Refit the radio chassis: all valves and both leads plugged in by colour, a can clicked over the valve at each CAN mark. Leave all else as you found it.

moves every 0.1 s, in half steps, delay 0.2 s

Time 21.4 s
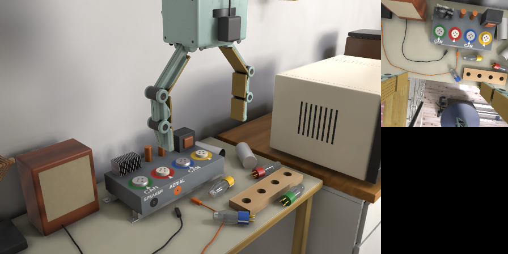C522 R507564399500600500572500569176e582395367

hold
B500496500
B500486500
B500471500
B500457501
B500448501
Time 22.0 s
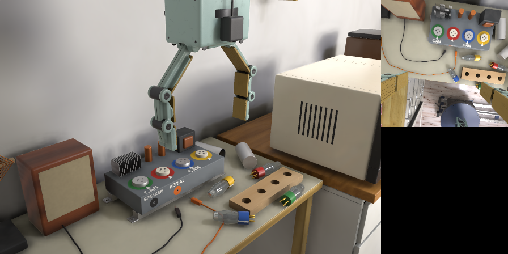C522 R509564402500600500572499569176e584395369

B500443501
B500442500
B500445500
B500452501
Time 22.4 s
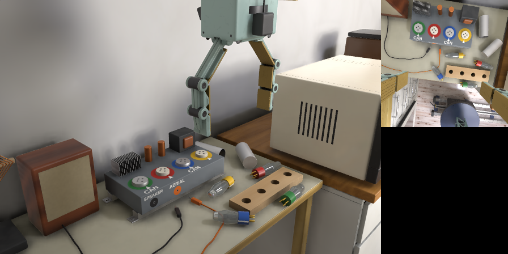C522 R525564416500600500572500570176e598395382

B500463501
B500477501
B500491500
hold
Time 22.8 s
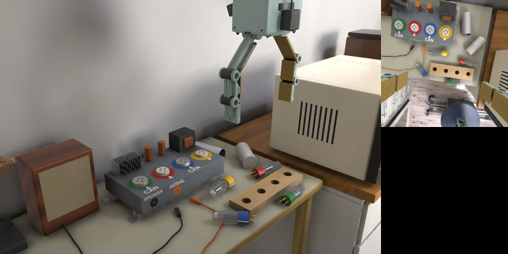C522 R538564429500600500572501570176e613395397

hold
hold
hold
R500500500500500500460
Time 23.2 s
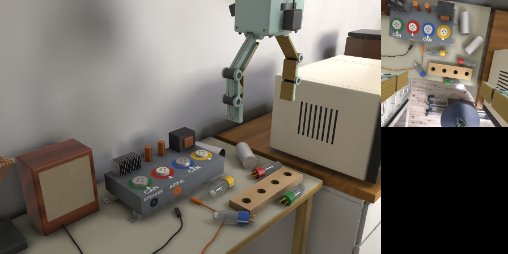C522 R538564430500600500572500570176e614395398

R504504499502494499460
R505510496504488501460
R511516494508480499460
R517522493513474500460
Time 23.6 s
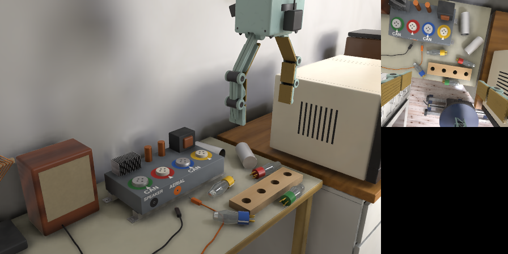C522 R539565430500600501570499572156e614395398

R518526490515468500460
R520528490516466499460
R518530490516464499460
R520530490516464499460
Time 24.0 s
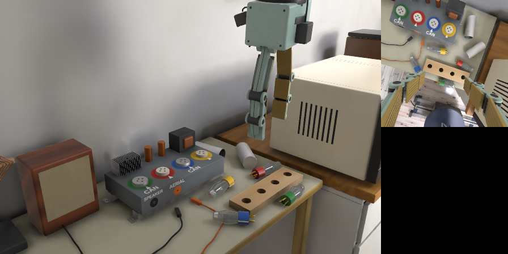C522 R542569428499600509554493584098e613394395

R520528491516464499466
R520528490515466500500
R520528490515466500500
R518528492516466499500
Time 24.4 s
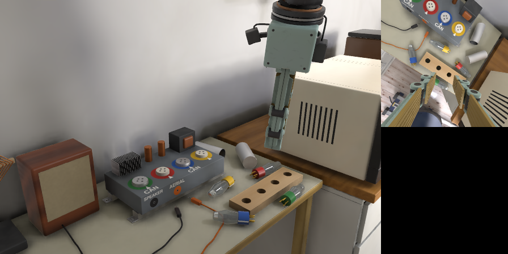C522 R546576426496598520531483594043e612394390

R516526491515468500500
R514522491513472500500
R515522493513474500500
R515520493512474498500
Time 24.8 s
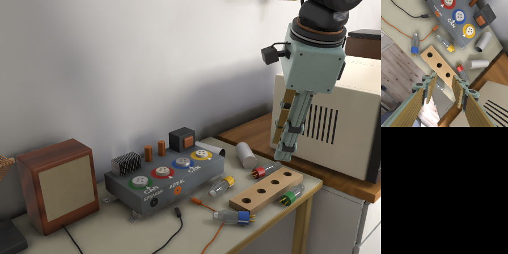C522 R550581424490596528508473596043e610395386

R513520494510476499500
R513520494510476499500
R513520494510476499500
R513520494510476499500
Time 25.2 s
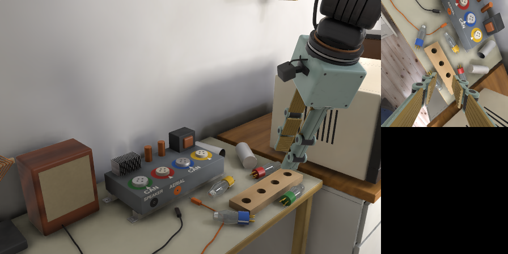C522 R553586423485593533491466593043e607397384

R513520494511476501500
R514520491511474501500
R514524491513470500500
R516526491515468500500
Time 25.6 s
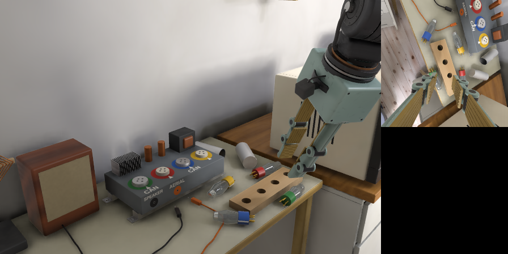C522 R555590421479591537475459588043e604399383

R518530490515466500500
R518528490515464500500
R518530490515464500500
R514530491515468500500
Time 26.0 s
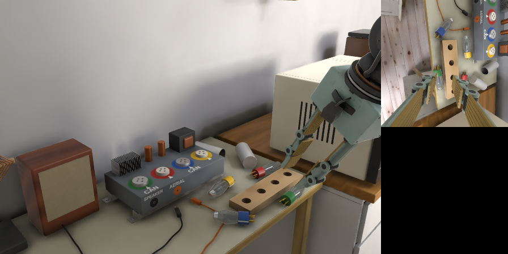C522 R559595419471587540455451575043e599404382

R513528494512474498500
R506524498508482499500
R503516501504490501500
R499508503
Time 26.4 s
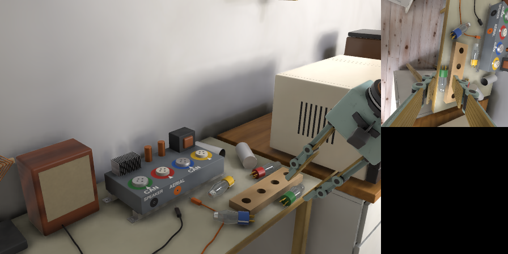C522 R562601418462583541440445558043e592412383

hold
hold
R494512506497500499500
R489524512497500497500
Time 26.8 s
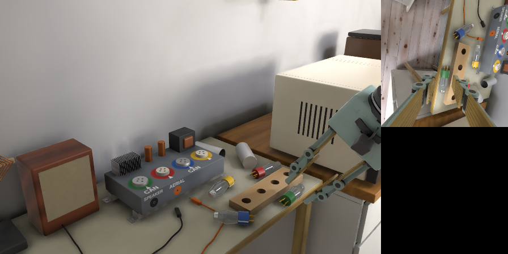C522 R562603418461583540439444556043e590415385

R482536516
R482534516499500496500
R485526513
R492516509
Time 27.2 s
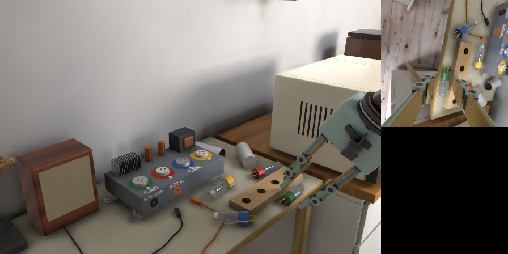C522 R559608420462584539438446557043e588418387

R499506503
hold
R500500500
R500500500500500500475
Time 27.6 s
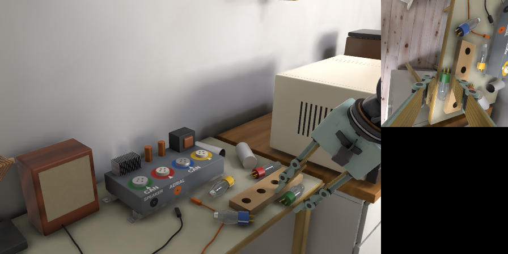C522 R558611422463584539438446557043e586422389

hold
hold
hold
hold
R498498501
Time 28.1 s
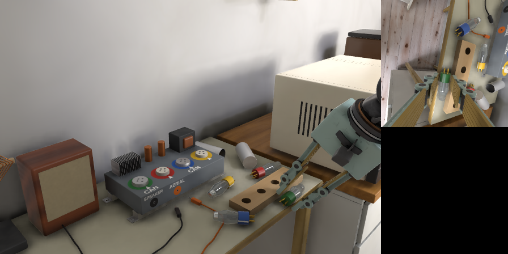C522 R558611422463584539438446557028e586422389

hold
R498498501501500502492
hold
hold
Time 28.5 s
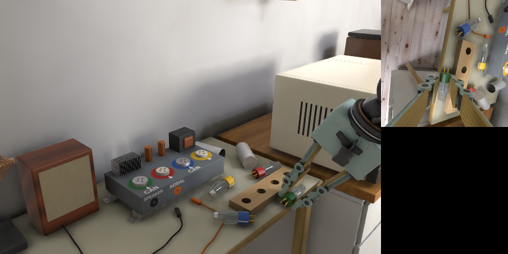C522 R558611422463585539438447557025e586422389

hold
hold
R498488501500498500500
R498476501502498499500
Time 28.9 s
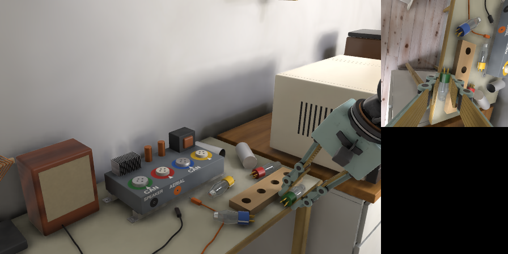C522 R558611422463584539438447557025e586422389

R498464501505498496500
R496462501513496494500
R494468502524492490500
R492474501532490488500
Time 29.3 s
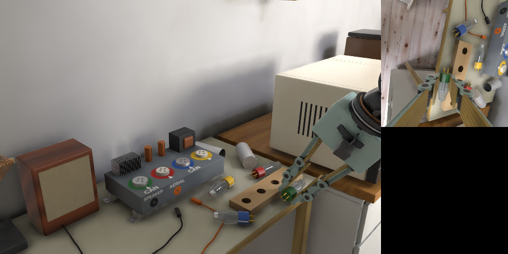C522 R557607422463584540437446556025e588418388

R490482501537490484500
R492484501539490483500
R491486499539490483500
R490486501539488485500
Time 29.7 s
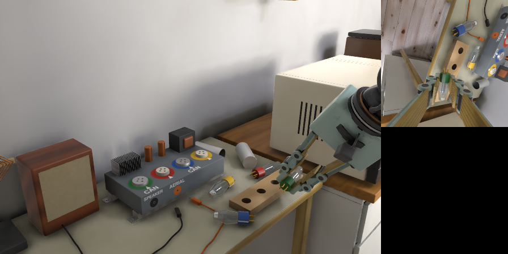C522 R556601422467579552428443541025e587417378

R490486501539488483500
R488486502539488485500
R487490500539490485500
R484494501539488485500
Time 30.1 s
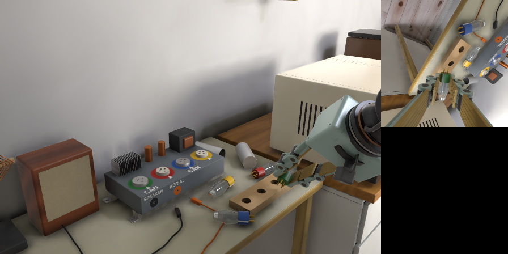C522 R554598423470568567419445520025e581423366

R484500501539488483500
R482500502539488485500
R482500502539488485500
R484500501539488485500
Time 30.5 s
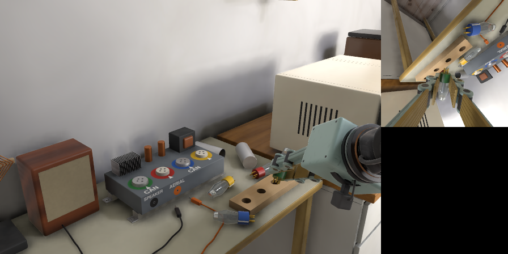C522 R551597423471552580412453499025e574434355

R484504501538486486500
R485508500538486486500
R486510502538486486500
R486512502539486485500
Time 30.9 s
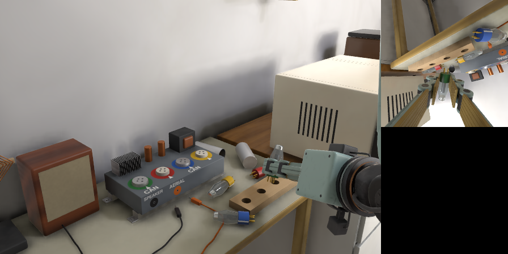C522 R547597424469534589408466481025e566450348

R487514500539486485500
R487516500538486486500
R489518499532488488500
R490520501526490490500
